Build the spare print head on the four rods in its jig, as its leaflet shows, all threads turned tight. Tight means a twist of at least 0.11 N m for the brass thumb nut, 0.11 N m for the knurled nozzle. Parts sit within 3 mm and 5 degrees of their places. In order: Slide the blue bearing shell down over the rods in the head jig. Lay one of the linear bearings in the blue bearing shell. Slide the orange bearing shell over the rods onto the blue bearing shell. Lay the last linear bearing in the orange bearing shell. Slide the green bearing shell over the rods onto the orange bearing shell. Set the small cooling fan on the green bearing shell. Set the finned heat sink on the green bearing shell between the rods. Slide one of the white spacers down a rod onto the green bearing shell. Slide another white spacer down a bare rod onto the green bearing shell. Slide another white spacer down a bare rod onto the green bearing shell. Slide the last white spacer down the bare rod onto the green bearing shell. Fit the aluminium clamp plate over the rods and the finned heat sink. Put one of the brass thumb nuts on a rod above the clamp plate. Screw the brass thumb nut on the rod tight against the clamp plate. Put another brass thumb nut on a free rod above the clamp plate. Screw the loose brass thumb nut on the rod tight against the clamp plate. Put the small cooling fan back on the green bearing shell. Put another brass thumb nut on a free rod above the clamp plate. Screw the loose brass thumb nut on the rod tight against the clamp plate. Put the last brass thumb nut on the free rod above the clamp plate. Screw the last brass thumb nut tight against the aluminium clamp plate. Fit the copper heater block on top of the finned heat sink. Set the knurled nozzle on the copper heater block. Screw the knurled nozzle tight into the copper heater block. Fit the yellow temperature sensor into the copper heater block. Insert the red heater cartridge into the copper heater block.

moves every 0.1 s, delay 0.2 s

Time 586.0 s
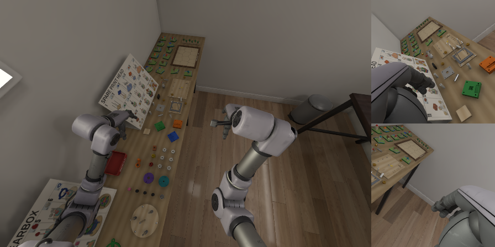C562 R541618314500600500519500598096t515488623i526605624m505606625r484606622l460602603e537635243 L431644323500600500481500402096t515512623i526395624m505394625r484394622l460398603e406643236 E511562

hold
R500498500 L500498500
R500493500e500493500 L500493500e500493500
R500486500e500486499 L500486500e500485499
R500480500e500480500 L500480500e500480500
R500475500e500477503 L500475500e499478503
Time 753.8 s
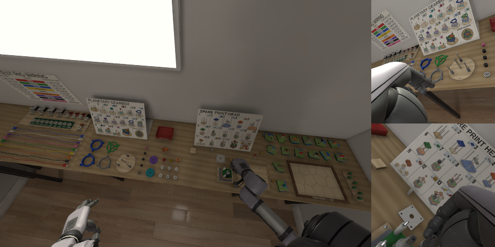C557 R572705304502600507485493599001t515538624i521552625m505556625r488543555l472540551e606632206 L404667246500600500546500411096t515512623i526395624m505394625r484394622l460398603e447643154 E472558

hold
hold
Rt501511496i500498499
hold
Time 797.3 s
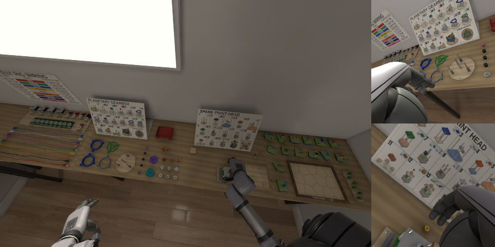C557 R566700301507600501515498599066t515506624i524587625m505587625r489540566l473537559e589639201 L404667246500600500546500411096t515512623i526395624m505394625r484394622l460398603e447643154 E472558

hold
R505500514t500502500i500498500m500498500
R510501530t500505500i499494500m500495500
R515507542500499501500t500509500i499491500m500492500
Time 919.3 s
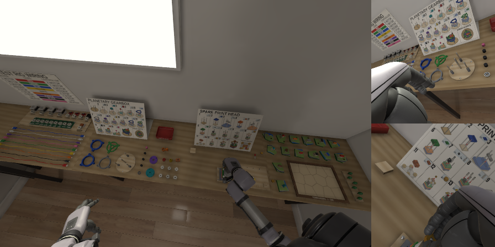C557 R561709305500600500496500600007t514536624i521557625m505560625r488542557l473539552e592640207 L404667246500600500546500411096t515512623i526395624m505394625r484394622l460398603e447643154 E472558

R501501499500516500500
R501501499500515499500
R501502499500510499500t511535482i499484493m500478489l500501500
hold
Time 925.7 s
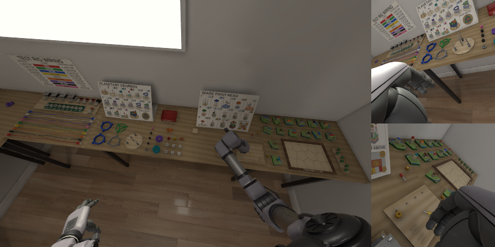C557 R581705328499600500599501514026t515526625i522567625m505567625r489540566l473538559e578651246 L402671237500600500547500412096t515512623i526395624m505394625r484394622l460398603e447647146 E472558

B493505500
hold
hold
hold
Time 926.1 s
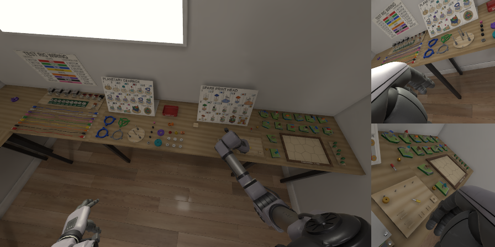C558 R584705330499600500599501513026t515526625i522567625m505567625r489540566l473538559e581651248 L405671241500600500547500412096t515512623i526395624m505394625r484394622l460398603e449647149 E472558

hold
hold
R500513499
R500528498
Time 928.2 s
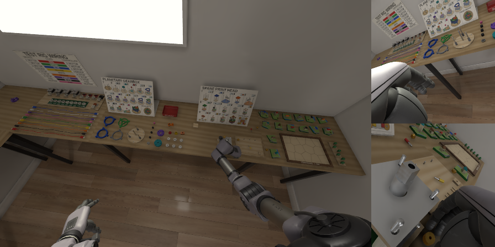C558 R584735333500600500599500513026t515526625i522567625m505567625r489540566l473538559e569651257 L405671241500600500547500412096t515512623i526395624m505394625r484394622l460398603e449648149 E472558

Rt500507500i500495500m500495500
Ri500495500m500495500
Rt500506500i500495500m500495500
Rt500505500i500495500m500495500
Rt500501500i500499500m500495500
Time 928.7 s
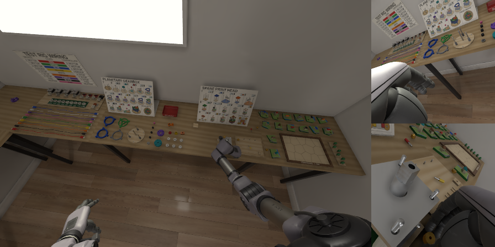C558 R584735333500600500599500513016t515532625i522563625m505563625r489540566l473538559e569651257 L405671241500600500547500412096t515512623i526395624m505394625r484394622l460398603e449648149 E472558

R500501500t500504498i500498499m500499499
Rt501510497i500496499m500498498r500500498l500500499
R500501500t501513496i500494498m500496498r500500497l500500497
R500501500m500495498r500500497
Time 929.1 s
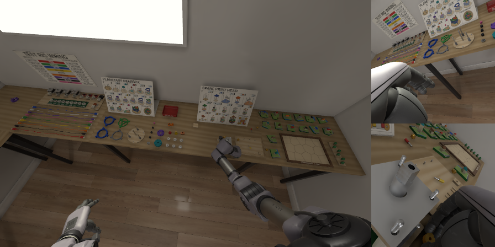C558 R584735333500600500599500513012t515533625i522561626m505559626r489540566l473538559e569651257 L405671241500600500547500412096t515512623i526395624m505394625r484394622l460398603e449648149 E472558

Rr500500497l500500498
R500501500r500500497l500500498
Rt502513496i499493498m500495498r500500497l500500498
Rr500500497l500500498
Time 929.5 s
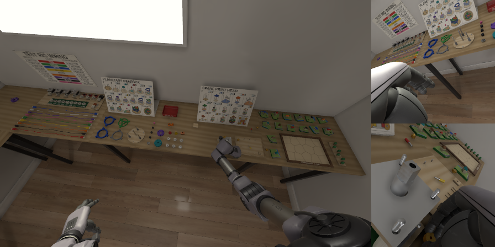C558 R584736333500600500599500513010t515535624i522561625m505559625r489540562l473538557e569651257 L405671241500600500547500412096t515512623i526395624m505394625r484394622l460398603e449648149 E472558

Rr500501497l500501498
Rl500501498
hold
Rr500501498l500501498
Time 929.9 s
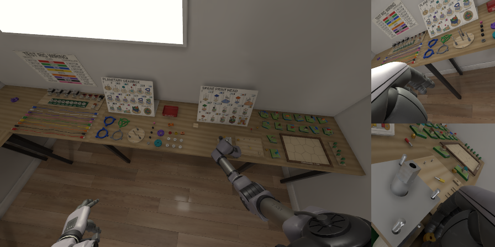C558 R584736333500600500599500513010t515535624i522560625m505559625r488540558l473538554e569651257 L405671241500600500547500412096t515512623i526395624m505394625r484394622l460398603e449648149 E472558

hold
R501493501500496500500
R502478502500491500500
R504466505500483500500
R506463507500474500500
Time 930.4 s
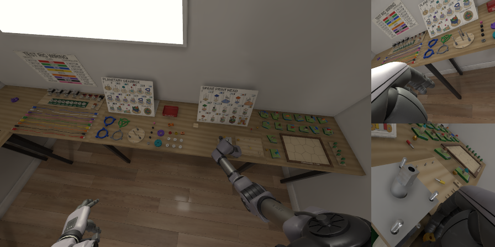C558 R584733333500600500599500517010t515535624i522561625m505559625r488542556l472539551e570651256 L405671241500600500547500412096t515512623i526395624m505394625r484394622l460398603e449648149 E472558

R506464509500467500500
R506468509500466500500
R503470510500465501500
R501473510500466501500
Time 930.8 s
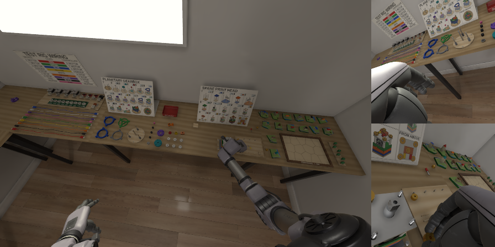C558 R586718336500600500584500554010t515535624i522561625m505559625r488542556l472539551e582652246 L405671241500600500547500412096t515512623i526395624m505394625r484394622l460398603e449648149 E472558

R498476510501467500500
R495483509501472500500
R491491508500478501500
R488500506500486501500
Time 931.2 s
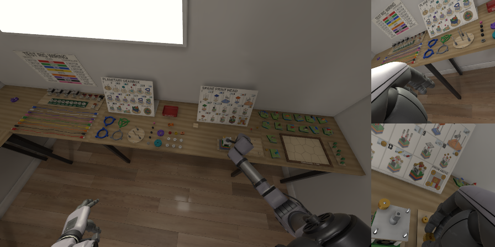C558 R586707340500600500549499587010t515535624i522561625m505559625r488542556l472539551e597647241 L405671241500600500547500412096t515512623i526395624m505394625r484394622l460398603e449648149 E472558

R490504503500493500500
R495504501
hold
R500500500
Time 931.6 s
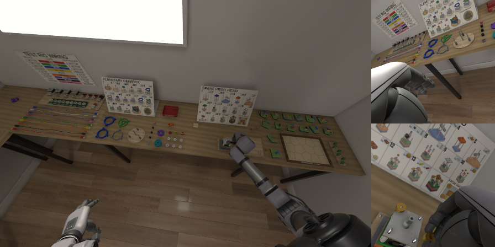C558 R582707342500600500532500595010t515535624i522561626m505559625r488542556l472539551e600646241 L405671241500600500547500412096t515512623i526395624m505394625r484394622l460398603e449648149 E472558

hold
hold
Rt501510497i499493498m500496499r500501500l500501499
R497503501t501508498i500494498m500497499
R492508501500501501500
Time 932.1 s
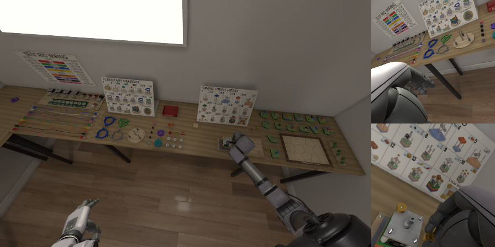C558 R582707343500600500532500595010t515535624i522561626m505559625r488542556l472539551e599646241 L405671241500600500547500412096t515512623i526395624m505394625r484394622l460398603e449648149 E472558

R491509501
R495505500t501509497
hold
hold
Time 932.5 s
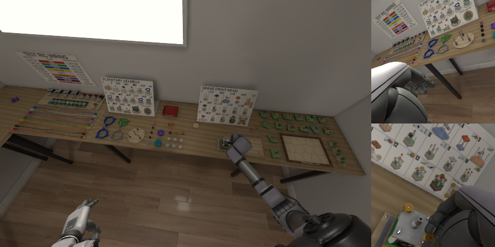C558 R579710343499600500533500594010t515534625i522560625m505559625r488543556l472540550e596648242 L405671241500600500547500412096t515512623i526395624m505394625r484394622l460398603e449648149 E472558

hold
Rt501510497
R501500501
hold
Rm500496498
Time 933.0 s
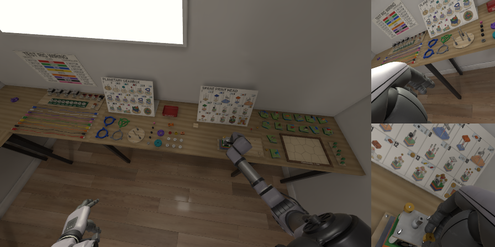C558 R579710343499600500533500594010t515535624i522561625m505559625r488543556l472540550e595648242 L405671241500600500547500412096t515512623i526395624m505394625r484394622l460398603e449648149 E472558

hold
hold
R500501500
R500503500t501509498m500498499
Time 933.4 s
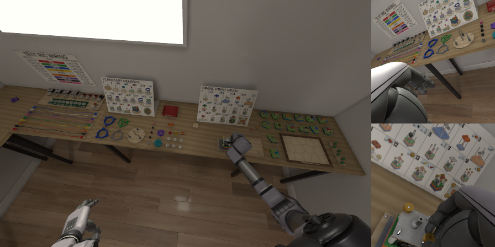C558 R580710343499600500533500594010t515535624i522561625m505558625r488543556l472540550e595648242 L405671241500600500547500412096t515512623i526395624m505394625r484394622l460398603e449648149 E472558

R500504500
R499504500
R500504500
R500505500
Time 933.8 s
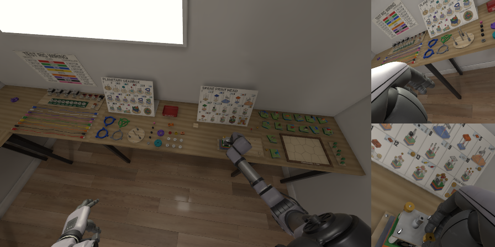C558 R580711343499600500533500594010t515535625i522561625m505559625r488543556l472540550e595648242 L405671241500600500547500412096t515512623i526395624m505394625r484394622l460398603e449648149 E472558

R500504500
hold
hold
R500500500500523500500t501510497m500496498
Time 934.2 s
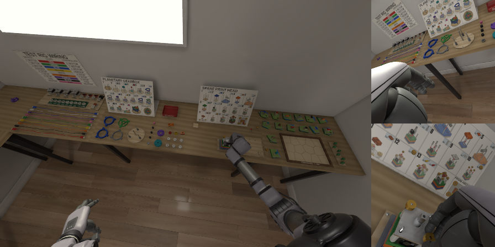C558 R580713343499600500533500594010t515535625i522561625m505559625r488543556l472540550e594649242 L405671241500600500547500412096t515512623i526395624m505394625r484394622l460398603e449648149 E472558

R500500500500547500500t501511496i499493498m500495498
R498500501500556500500t502512496
R500500501499558499500t502513496i499492498m500494498
R500499500499558499500i499491497
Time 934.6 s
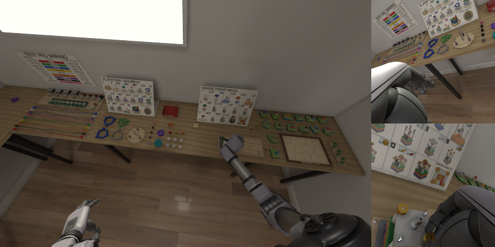C558 R579713343499600501570501572010t515535624i522561625m505559625r488543556l472540550e586651245 L405671241500600500547500412096t515512623i526395624m505394625r484394622l460398603e449648149 E472558

R500499500499557499500
R501500501499557499500
R501501501499554499500
R501500500499534499500
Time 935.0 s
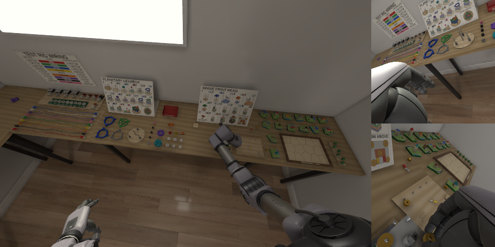C558 R580713344499600501600501496010t515535625i522560625m505558625r488543556l472540550e570649262 L405671241500600500547500412096t515512623i526395624m505394625r484394622l460398603e449648149 E472558

hold
hold
hold
R500500500500495500500t502511496i500495498m500497498
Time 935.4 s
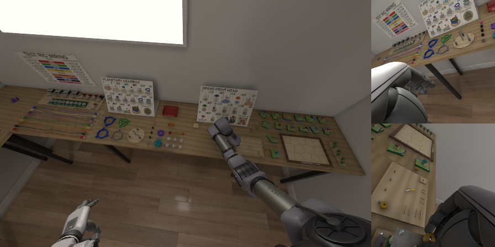C558 R580713344500600501590500457010t515535625i522560625m505558625r488543556l472540550e563642276 L405671241500600500547500412096t515512623i526395624m505394625r484394622l460398603e449648149 E472558

R500500499500486500500t501504499i500498499m500499499
R500499499500469500500t500499500i500501500m500501500
R500498499500453500500
R500499498500445500500t499499500m500501500
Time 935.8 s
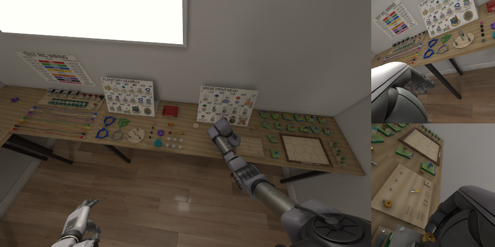C558 R580713344500600500596500471011t515534625i522561625m505559625r488543556l472540550e564644274 L405671241500600500547500412096t515512623i526395624m505394625r484394622l460398603e449648149 E472558

R499500499500444500500t499499500i500500499m500502500
R500499500501443500500t500497500i500502500m500503500
R500499500501442501500t500495500i500504500m500505500r500499503l500499503
R501501499500443501500r500499505l501498505
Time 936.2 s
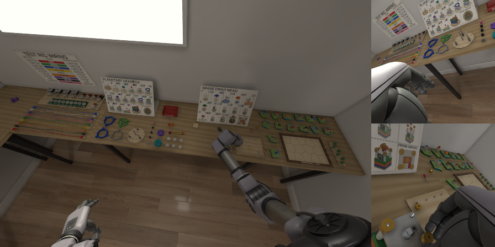C558 R579712343500600499588500548014t515532625i522563625m505560625r488543556l472540550e575651255 L405671241500600500547500412096t515512623i526395624m505394625r484394622l460398603e449648149 E472558

R500502500501447501500t500498500i500501500r500499505l501497506
R500501501501466501500i500499500r500499505l500499505
Rr500499505l500500504
Rr500499504
